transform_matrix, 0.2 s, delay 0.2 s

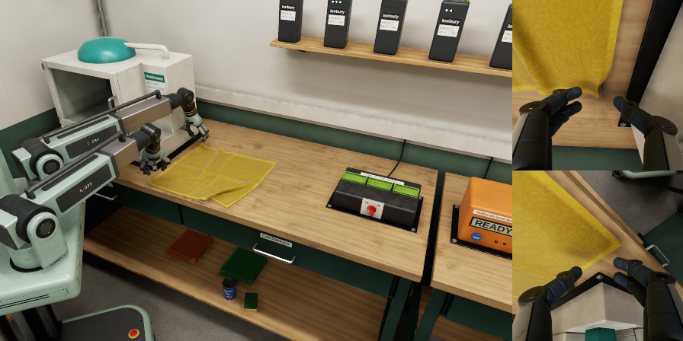R 424 282 967, 0 43 -90, -100 2 1, 43, tips 0 -31 146, 12 30 147, -12 30 146. L 653 509 967, 20 18 -96, -69 72 -1, 44, tips 0 31 146, 12 -30 147, -12 -30 147. Camera 383 -1127 1821, 28 80 -54, 95 -33 0
right matrix: -0.018 -1.000 0.001 0.424 -0.905 0.017 0.426 0.282 -0.426 0.007 -0.905 0.967; gripper: 0.043; thumb: 0.000 -0.031 0.146; index: 0.012 0.030 0.147; middle: -0.012 0.030 0.146
left matrix: -0.691 -0.694 0.204 0.653 -0.670 0.720 0.178 0.509 -0.270 -0.013 -0.963 0.967; gripper: 0.044; thumb: 0.000 0.031 0.146; index: 0.012 -0.030 0.147; middle: -0.012 -0.030 0.147

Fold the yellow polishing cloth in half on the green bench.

right matrix: 0.008 -1.000 -0.010 0.421 -0.904 -0.011 0.428 0.286 -0.428 0.005 -0.904 0.974; thumb: 0.000 -0.031 0.145; index: 0.012 0.030 0.146
left matrix: -0.693 -0.697 0.184 0.648 -0.674 0.718 0.177 0.510 -0.255 -0.002 -0.967 0.975
